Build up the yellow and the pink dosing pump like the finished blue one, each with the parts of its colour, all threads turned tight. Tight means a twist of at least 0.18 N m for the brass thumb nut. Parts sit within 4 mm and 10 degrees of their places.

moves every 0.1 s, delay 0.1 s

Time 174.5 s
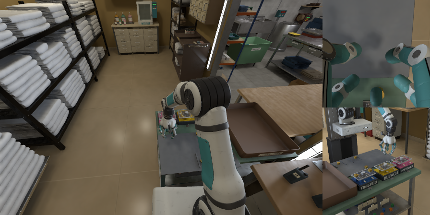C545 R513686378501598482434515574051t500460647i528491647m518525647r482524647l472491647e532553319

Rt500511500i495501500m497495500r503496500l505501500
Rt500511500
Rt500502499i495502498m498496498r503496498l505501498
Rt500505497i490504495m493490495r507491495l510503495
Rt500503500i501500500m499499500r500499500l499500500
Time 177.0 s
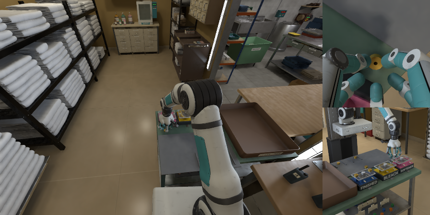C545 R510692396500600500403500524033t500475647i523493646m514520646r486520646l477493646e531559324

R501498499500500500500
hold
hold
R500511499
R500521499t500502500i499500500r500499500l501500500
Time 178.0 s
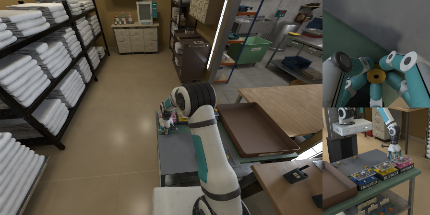C545 R510701397500600500403500524024t500481647i519494646m513517646r488517646l481494646e529564329

R501499499500499500500t500500499i495502500m497496500r499500500l504502500
Rt500503498i497501498m498498498r502497498l503501498
Rt500506497i493502496m496494496r505493496l507502496
Rt500510495i490503493m494491493r508489493l511504493
Ri489504494m493490494l512504494
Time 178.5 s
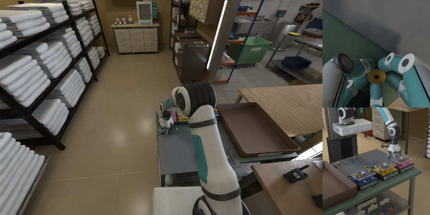C545 R510701397500600500403500523020t500483646i517495646m512515646r489515646l483494646e529564329

R501497499l511504494
R501489499t500508496i489503494m493492495
R501480500
R502470501500499500500
R503463503500495500500
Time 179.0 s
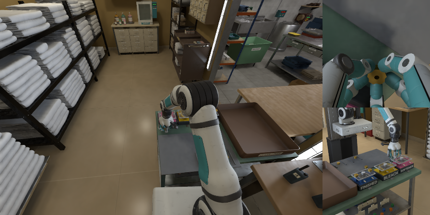C545 R510693397500600500402500522020t500484646i517495646m512515646r489515646l483494646e531560325

R507465510500481500500
R512472517500466500500
R514481520500460500500
R513487520500458500500
R513490520500458500500
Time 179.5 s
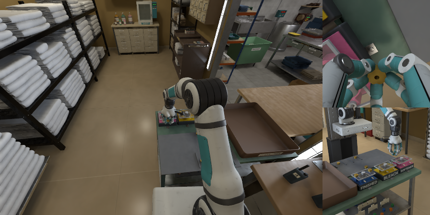C545 R515680405500600500404500471020t500484646i517495646m512515646r489515646l483494646e534557323

R514492520500458500500
R514492520501458500500
R514493522501458500500
R516493525501460500500
R517495525500464500500
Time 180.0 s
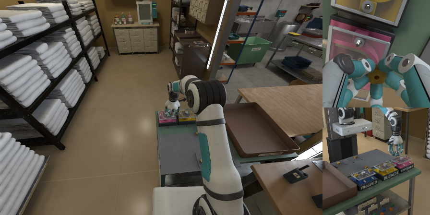C545 R523676419500600500462500408020t500484646i517495646m512515646r489515646l483494646e537564330

R514499520500478500500
R508504512500492500500
R504503505501498500500
hold
hold
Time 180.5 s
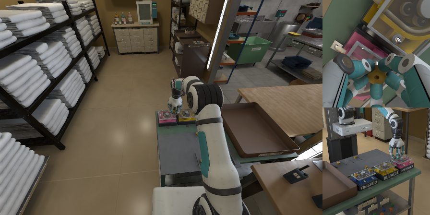C545 R526677425500600500482500402020t500484646i517495646m512515646r489515646l483494646e539569334

R501499499
hold
R501501500
R501503500
R501503499
R501503499i489502494m492492494r508490493l510505494
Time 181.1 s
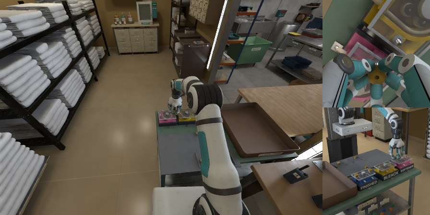C545 R526678426500600500482500402020t500484646i517495646m512515646r489515646l483494646e539569335

hold
hold
hold
R501503499
R501506499500502500500
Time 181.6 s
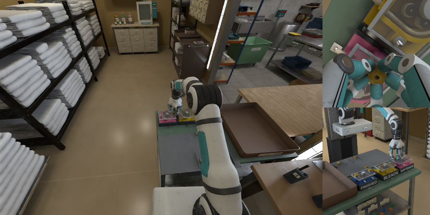C545 R526679426500600500482500402020t500484646i517495646m511515646r489515646l483495646e539570335

R501504499500512500500
R501501499500525500500
R501499499500537500500
R501499499500546500500
R501500499500549500500
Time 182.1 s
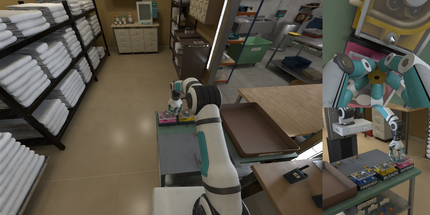C545 R527681426500600500441500419020t500484646i517494646m512515646r490516646l483495646e539571336

R501499499500550500500
R501499499500551500500
R501499499500551500500m490493495r506489494l510503495
R501499499500552500500
R501500499500552500500
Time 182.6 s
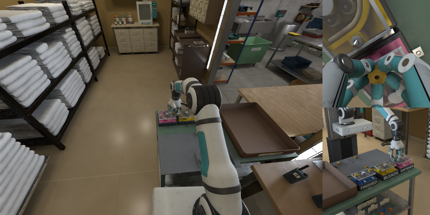C545 R527681425500600500400500504020t500484646i517494646m512515646r490516646l483495646e538571336

R501500500500552500500
R501499500500552500500
R501499500500552500500
R501500500500553500500
R501500500500553500500i489504494
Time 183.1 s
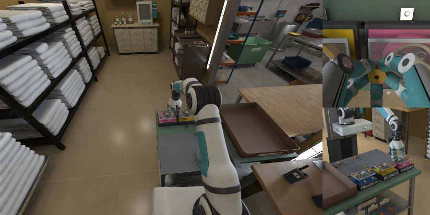C545 R527681425500600499449501586020t500483646i517494646m512515646r490515646l483494646e538571336

R501500500500552501500
R501500500500552501500
R502500500500552500500
R502500500500552500500
R501500500500552500500
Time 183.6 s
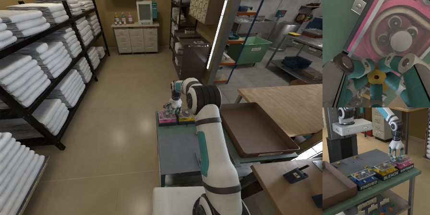C545 R526681425499600499546501589020t500483646i517494646m511515646r489515646l483494646e539571336

R502500500500552500500
R502500499500552500500
R502500499500552500500
R502500499500551500500
R502500499500550500500t500508496i490503495l511505494
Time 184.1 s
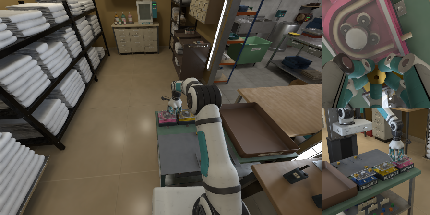C545 R526681425499600500600501510020t500483646i517495646m511515646r489515646l483494646e539571336

R502500499500550500500
R501500499500550500500
R501500499500549500500
R501500499499547500500t500506497i493502496m494495496r505493496l507504496
R501500499499540500500t500502499i498501499m498498499r502498499l502501499
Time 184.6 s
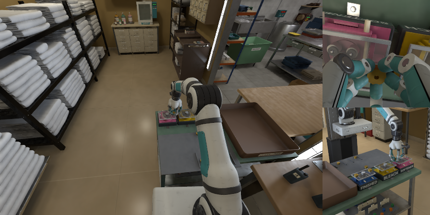C545 R526681426499600501566501425020t500483646i517494646m511515646r489515646l483494646e539571336

R502500499500530500500t500499500i501500500m500501500r499500500l500499500
R501500499500516500500l500499500
R501500499500505500500t500499500i501500500m500501500r499500500l499500500
Rt500499500m500501500r500501500l499500500
Rt500497500i503499500m502503500r498503500l497499500
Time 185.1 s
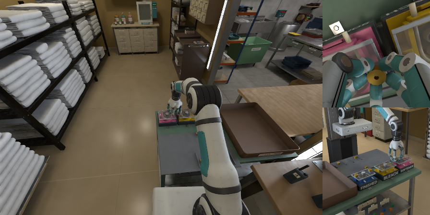C545 R526681425499600500534501406024t500481647i518494646m512517646r488516647l481493646e539571336

Rt500496499i504499499m503504499r498504499l496499499
R501499499501499500500t500496500i503499500m502503500r498503500l497499500
R501498499500489500500t500497500m501501500r499501500l498500500
R501498499500477500500i501499501
R501499499500464500500
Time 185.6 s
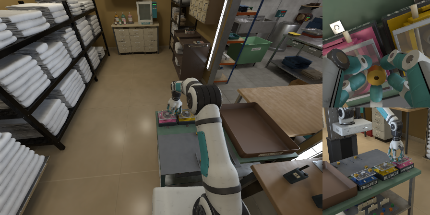C545 R526681425499600500541501409032t500477646i522493646m514520646r486520646l478492646e539571336

R501499499500454500500i501500500
R501499499500450500500i501500500
R501499499500449500500
R501498499501448500500
R501498499501448500500
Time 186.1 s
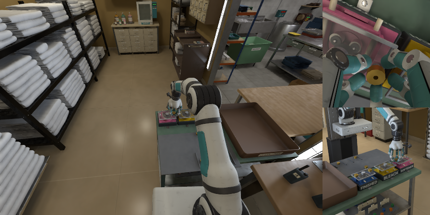C545 R526681425500600500598500480032t500476646i523493646m514520646r486519646l478493646e539571336

R501498499500449500500
R501499498500449500500
R502499499500448500500
R502499499500448500500
R501500499500449500500
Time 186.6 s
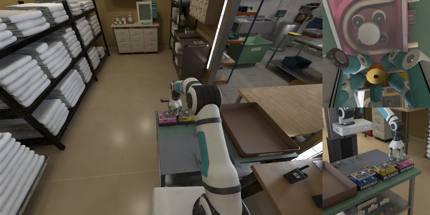C545 R527681425500600500570500571032t500476646i523493646m514520646r486519646l478493646e539571336

R501499499500449500500
R501499499500448500500
R501499499500448500500
R501499499500449500500
R501498499500449501500
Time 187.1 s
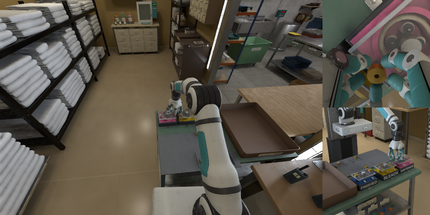C545 R527681425500600500479500598032t500476646i523493646m514520646r486519646l478493646e539571336

R501498499500448501500
R501499499501448500500
R501499499501449500500
R500499499500449500500
R501499499500448500500
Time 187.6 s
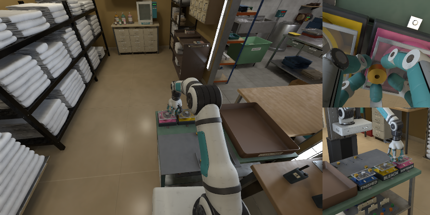C545 R527681425499600500407499536032t500476646i523493646m514520646r486519646l478493646e539571336

R501499499500448500500
R501499499501449500500
R501499499501449500500
R501499499500448500500
R501499499500448500500
